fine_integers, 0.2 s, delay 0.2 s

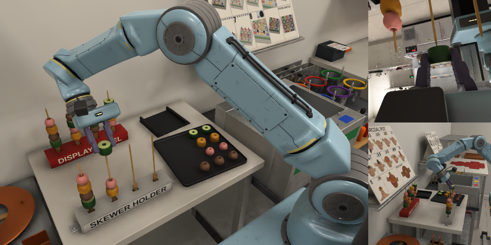R 462 334 222, -65 0 -76, 0 -100 0, 30. Base. Camera -94 481 669, 67 -47 -57, -57 -82 0
46189,33363,22225,29455,-29,-10794,2957,0,0,0

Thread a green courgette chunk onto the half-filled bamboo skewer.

46233,33515,18118,29466,-37,-10801,2656,-2,1,0
